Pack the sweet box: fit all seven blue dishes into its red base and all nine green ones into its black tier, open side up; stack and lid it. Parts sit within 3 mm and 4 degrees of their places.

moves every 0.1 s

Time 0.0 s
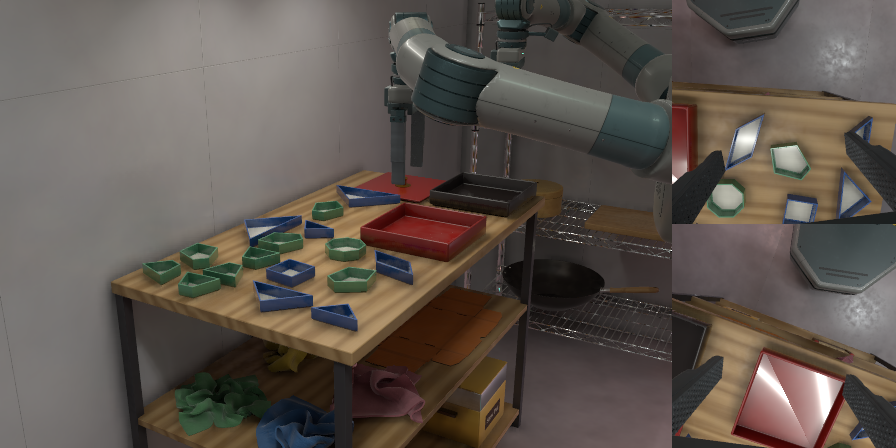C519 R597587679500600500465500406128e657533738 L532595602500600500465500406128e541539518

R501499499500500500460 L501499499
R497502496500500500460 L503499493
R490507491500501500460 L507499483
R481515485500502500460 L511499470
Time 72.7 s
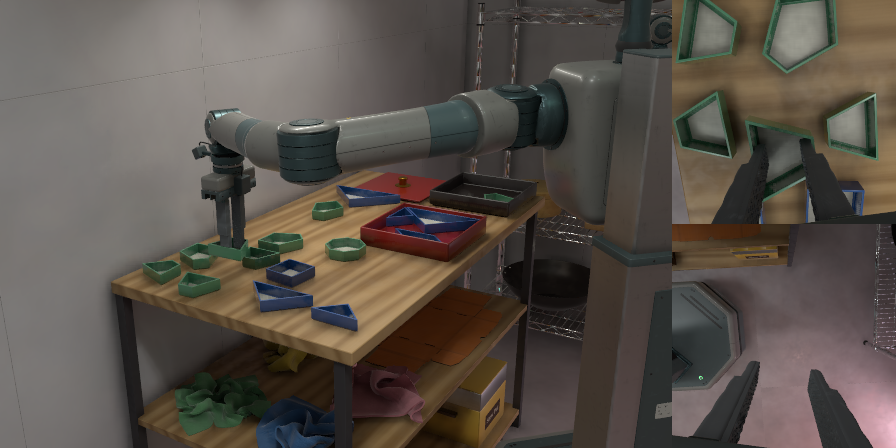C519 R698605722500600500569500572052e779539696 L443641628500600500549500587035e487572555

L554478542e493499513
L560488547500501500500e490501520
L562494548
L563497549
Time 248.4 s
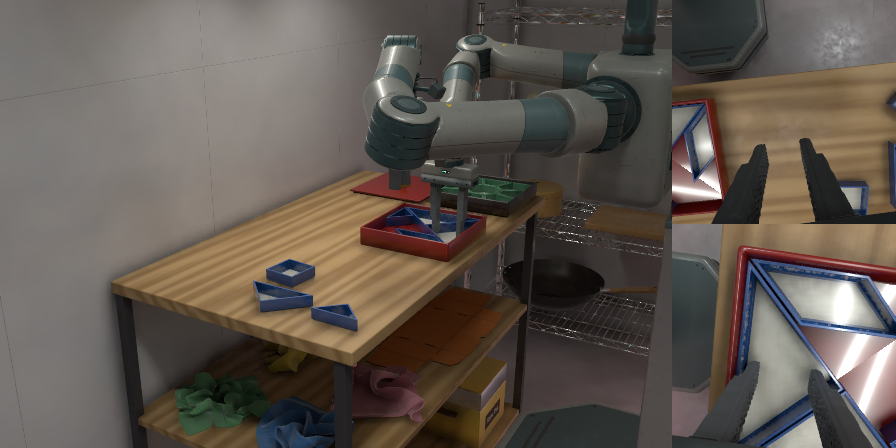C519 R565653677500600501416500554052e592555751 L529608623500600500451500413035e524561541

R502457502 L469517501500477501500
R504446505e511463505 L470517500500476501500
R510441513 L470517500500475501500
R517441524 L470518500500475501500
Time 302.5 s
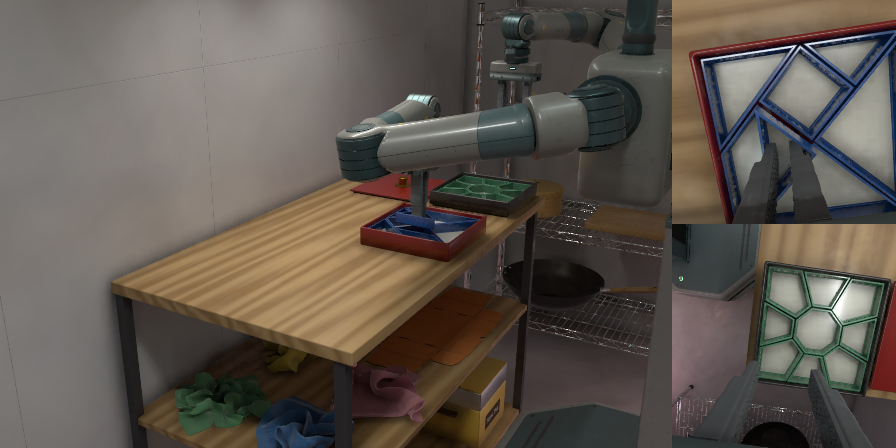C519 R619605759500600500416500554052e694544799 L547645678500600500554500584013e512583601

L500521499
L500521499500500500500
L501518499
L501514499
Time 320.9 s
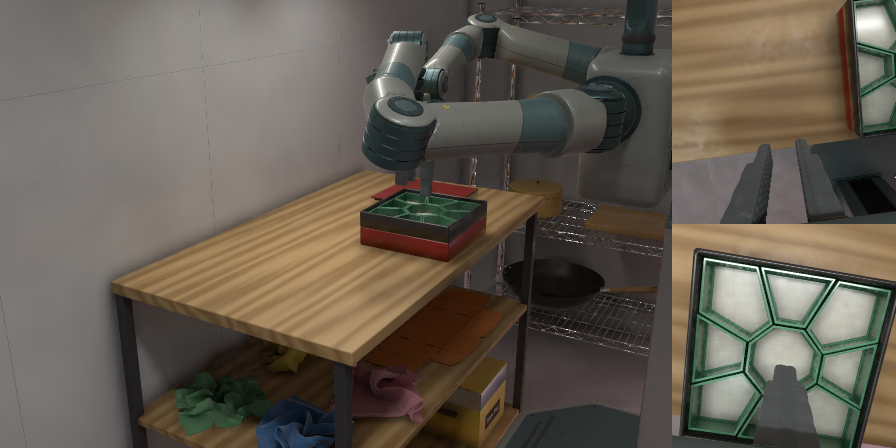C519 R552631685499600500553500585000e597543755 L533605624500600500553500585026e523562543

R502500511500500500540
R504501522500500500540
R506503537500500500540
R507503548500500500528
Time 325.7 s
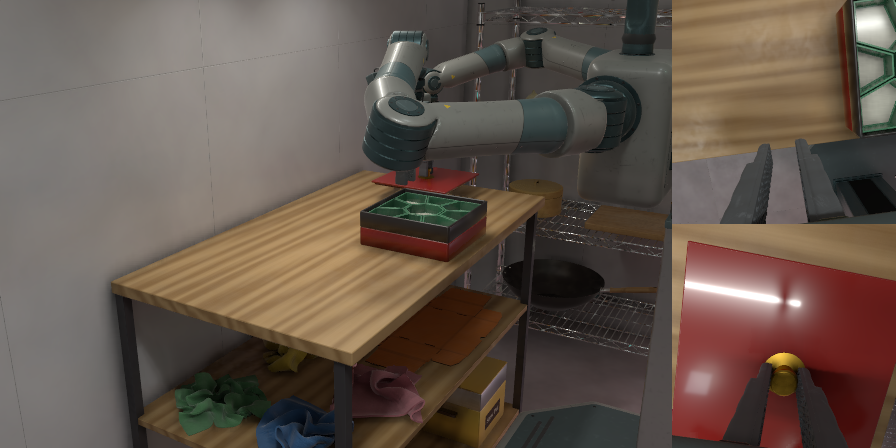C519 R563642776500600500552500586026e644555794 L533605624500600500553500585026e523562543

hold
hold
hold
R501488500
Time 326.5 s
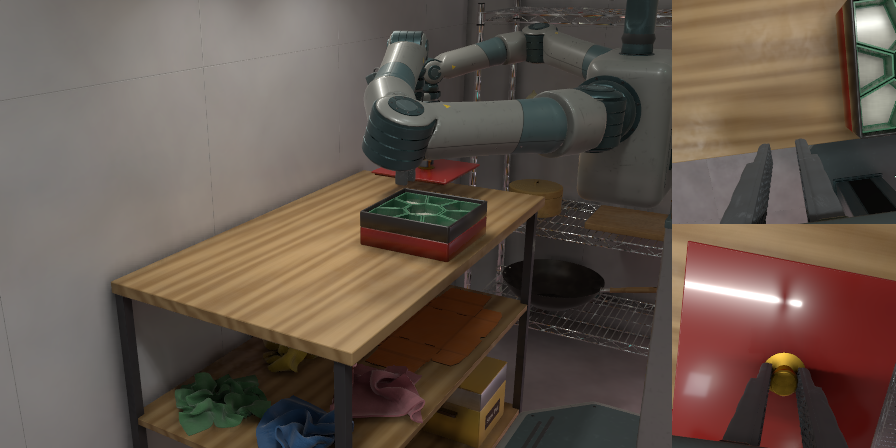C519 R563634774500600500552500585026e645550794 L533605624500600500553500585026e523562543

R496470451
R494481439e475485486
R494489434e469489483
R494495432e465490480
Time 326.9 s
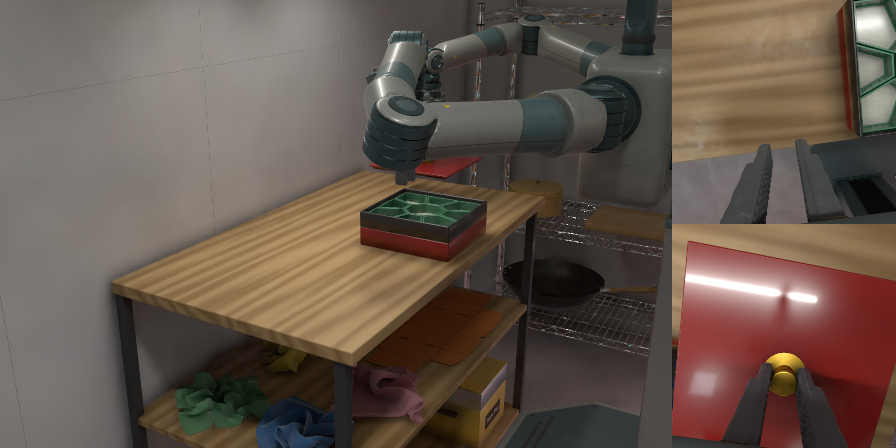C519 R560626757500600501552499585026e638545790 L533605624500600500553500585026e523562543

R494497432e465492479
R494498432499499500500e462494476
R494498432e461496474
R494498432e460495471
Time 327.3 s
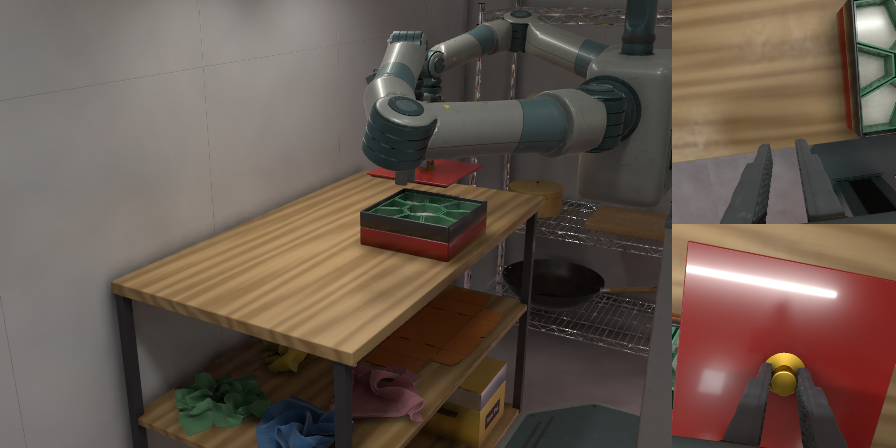C519 R558626737500600500552499586026e626542783 L533605624500600500553500585026e523562543

R494498432e460494468
R494498432
R495499433500499500500
R495501435
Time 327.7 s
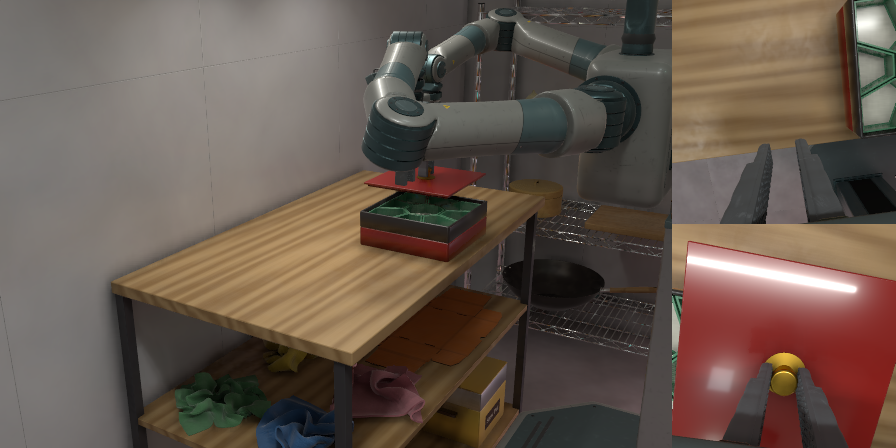C519 R555626714500600500551500586026e612540771 L533605624500600500553500585026e523562543

R495503438
R496505445
R496506453
R498507463
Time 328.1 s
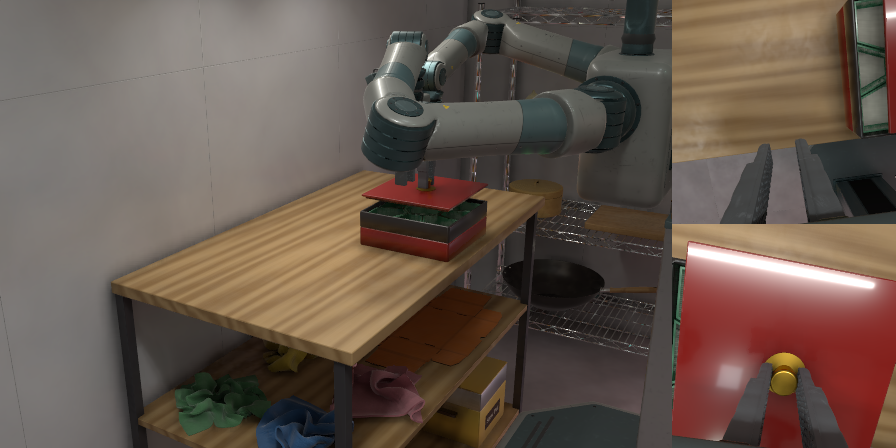C519 R553628692501600501551499586026e601541759 L533605624500600500553500585026e523562543

R499508473
R500506484
hold
hold
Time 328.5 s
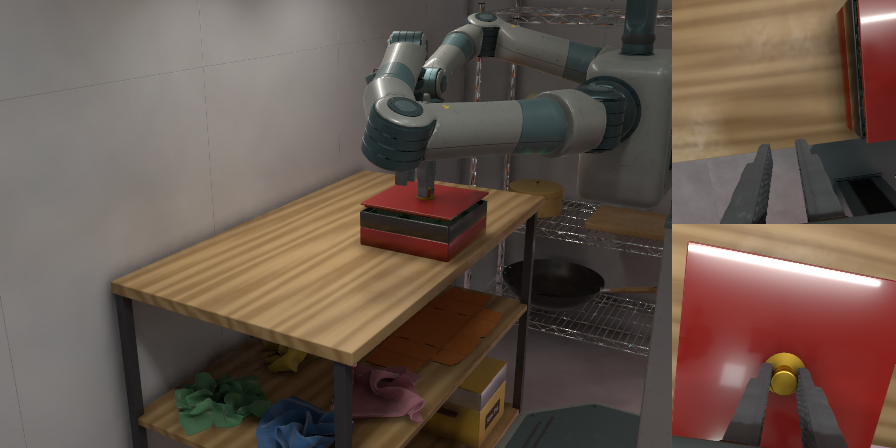C519 R552631685501600500551499586026e597542754 L533605624500600500553500585026e523562543

hold
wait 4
R502498501
hold
hold
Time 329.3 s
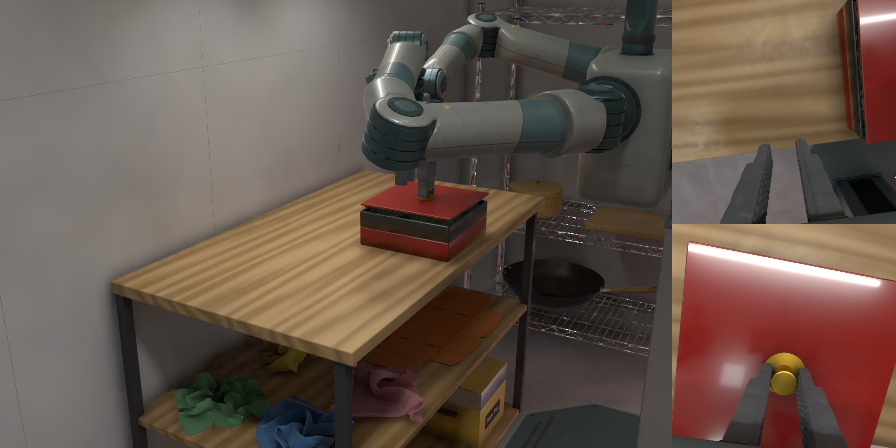C519 R552631685500600500551500586026e597542755 L533605624500600500553500585026e523562543

hold
R501499500
R500500500500499501500
R500502500
R500503500
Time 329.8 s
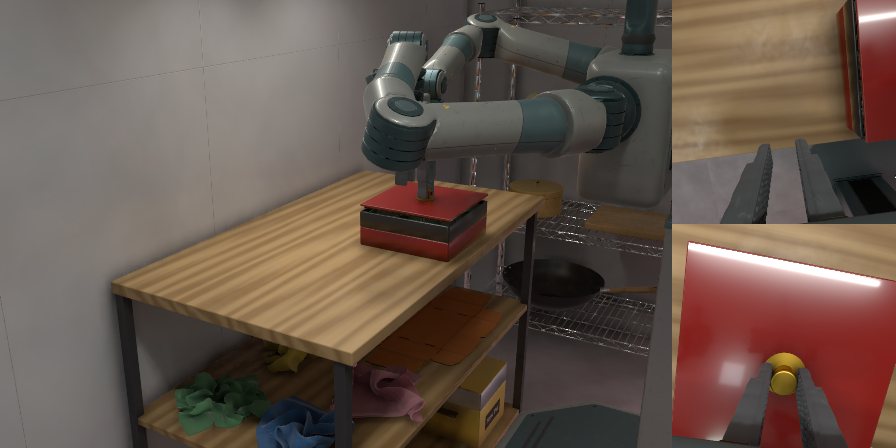C519 R552632685500600500550500587026e597542755 L533605624500600500553500585026e523562543

R501504500
R501504500
R501504500
R501504501
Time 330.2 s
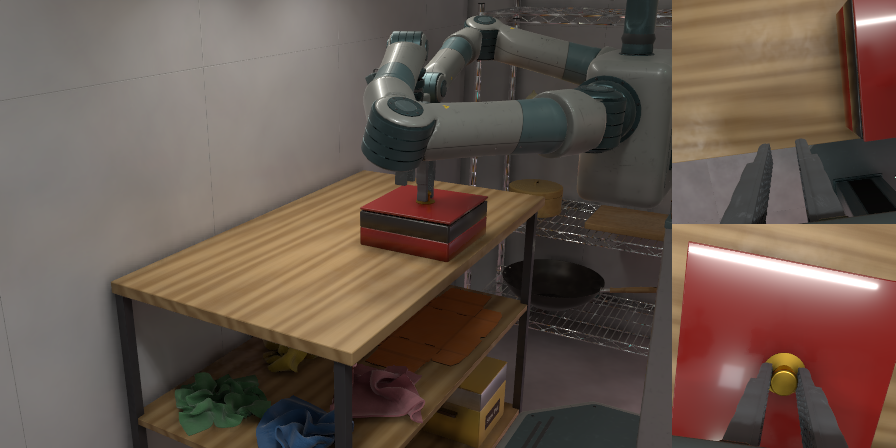C519 R551633685500600500550500587026e596544754 L533605624500600500553500585026e523562543

R502503501
R502502501
R502501501
R502502500500499500538
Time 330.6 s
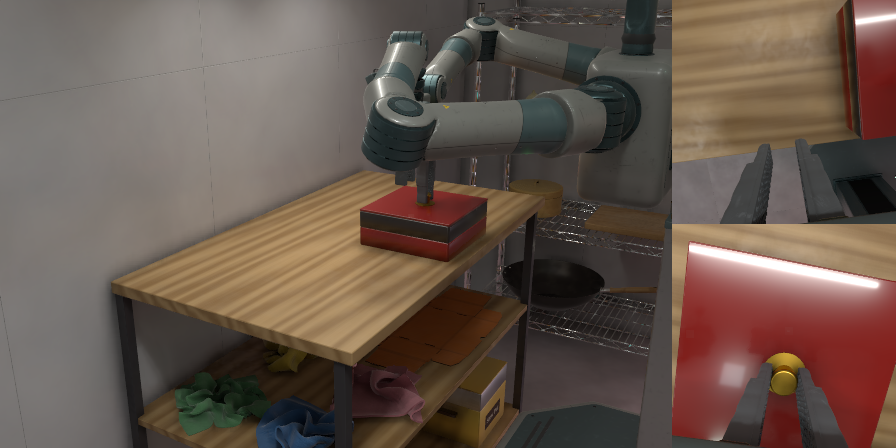C519 R551634685500600500550500586026e596544755 L533605624500600500553500585026e523561543

R502501501
R502500500
R501497500
R501494500
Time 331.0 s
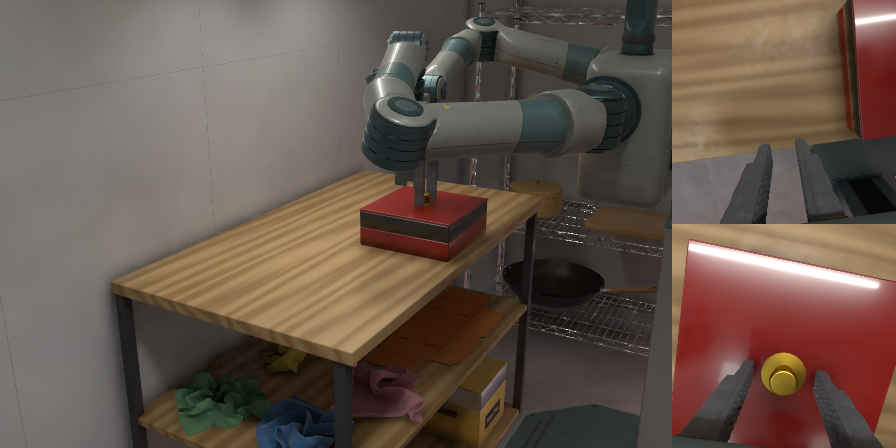C519 R552635685500600500550500587064e596545755 L533605624500600500553500585026e523562543

R501484500
R503474502
R512468512e514479511
R523468524e524478523
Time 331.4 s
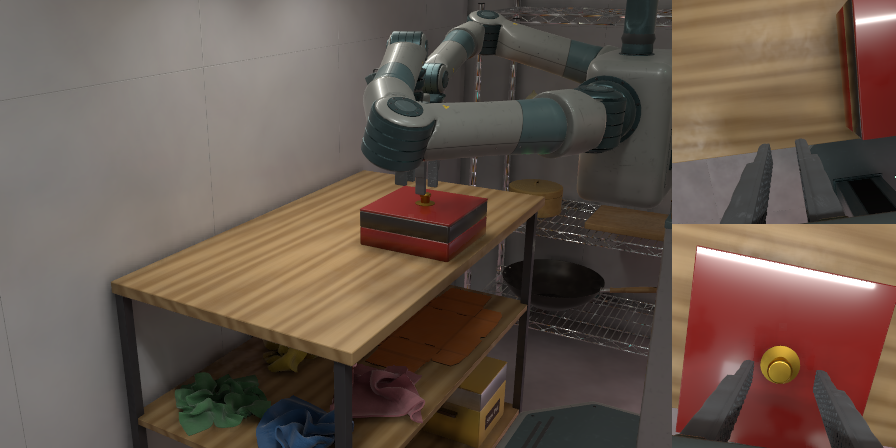C519 R553627687500600500550500587064e598540756 L533605624500600500553500585026e523562543

R535474537e535481535
R542479546
R547483550
R548485552
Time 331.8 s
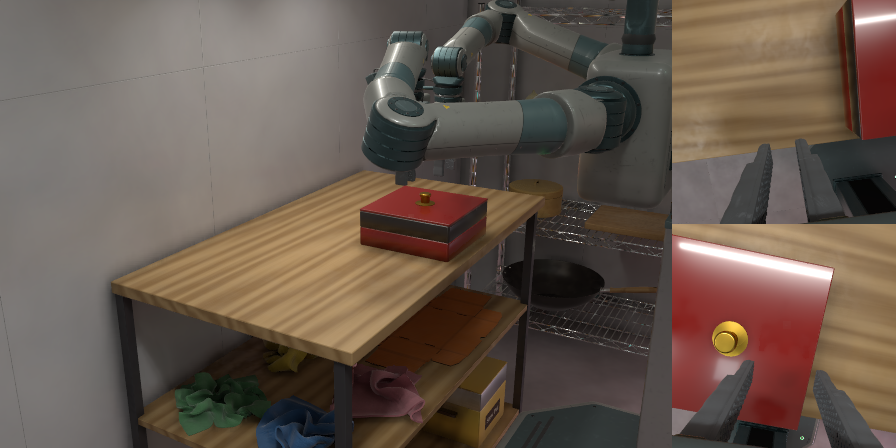C519 R567620702499600500550500587064e612535769 L533605624500600500553500585026e523562543

R548485552500500499500
R548486552
R549486552e563497539
R549486552e567498536
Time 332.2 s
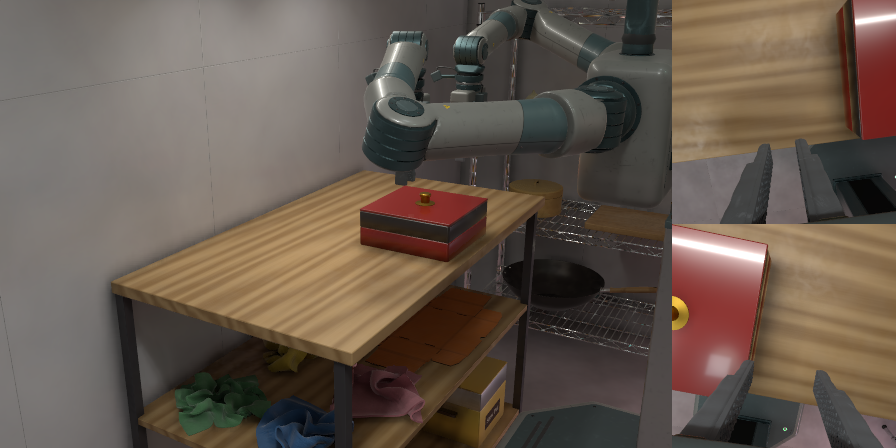C519 R582615719499600500550500587064e632533783 L533605624500600500553500585026e523562543

R549486552e570501533
R549487552e573505530
R548487552
R548487551
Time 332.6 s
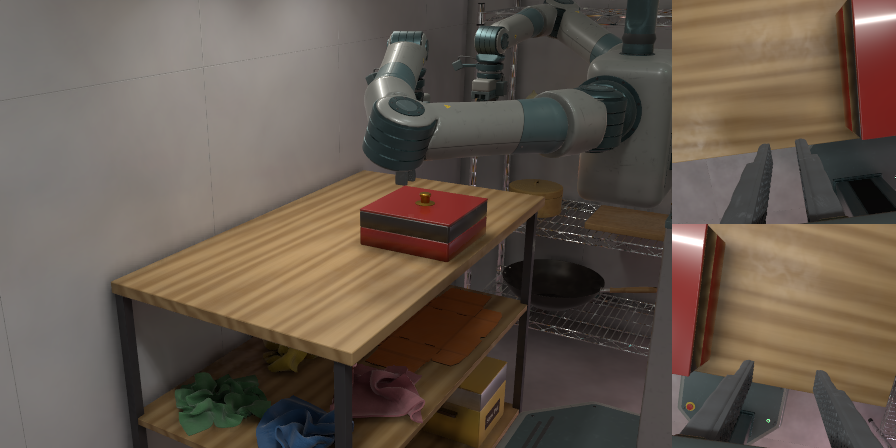C519 R598611736499600500550501587064e657534794 L533605624500600500553500585026e523562543

R547487550
R545487548
R540488544e564514508
R535490538e555512504
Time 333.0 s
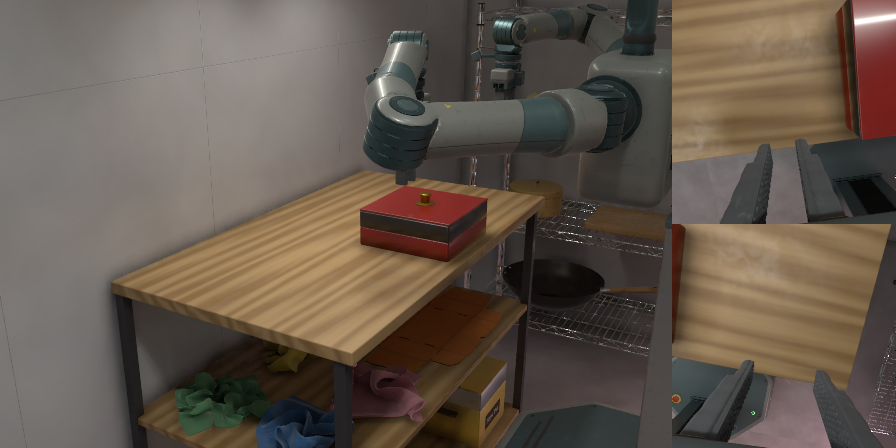C519 R611607750499600500550501587064e681539798 L533605624500600500553500585026e523562543

R528492530
R522493523
R514495514
R507497507
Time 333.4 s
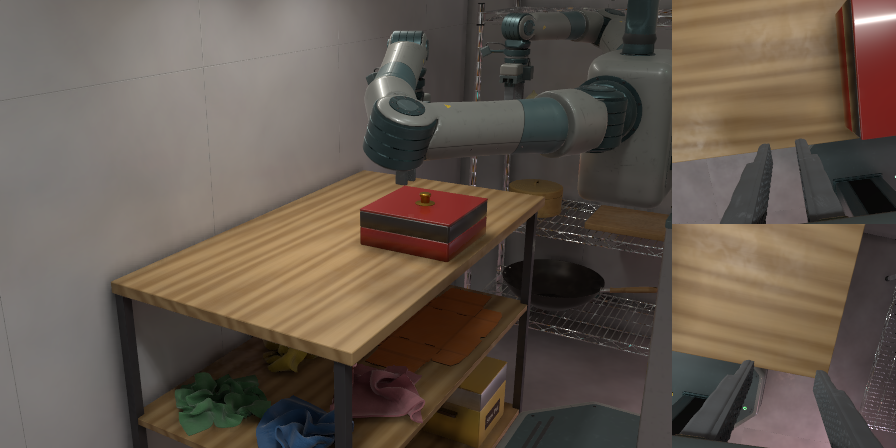C519 R619605759500600500550500587064e694543799 L533605624500600500553500585026e523562543

hold
hold
hold
hold
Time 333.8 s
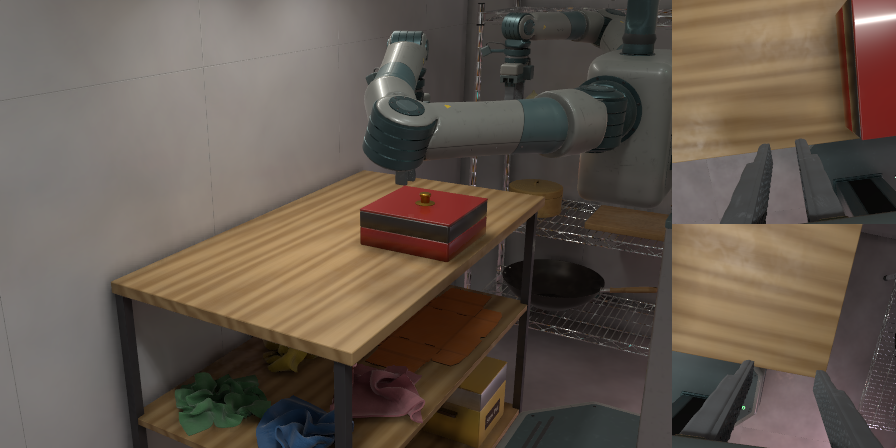C519 R620605759500600500550500587064e695543799 L533605624500600500553500585026e523562543

hold
hold
R500499499
hold
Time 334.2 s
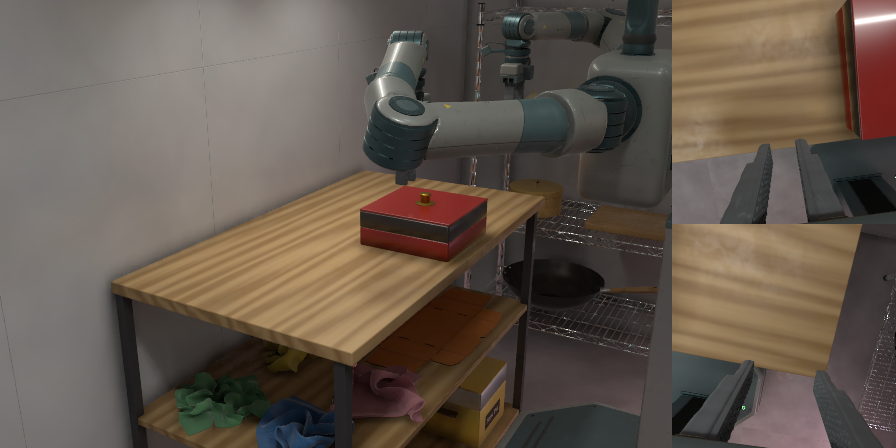C519 R619605759500600500550500587064e695543799 L533605624500600500553500585026e523562543

hold
hold
hold
hold
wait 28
done
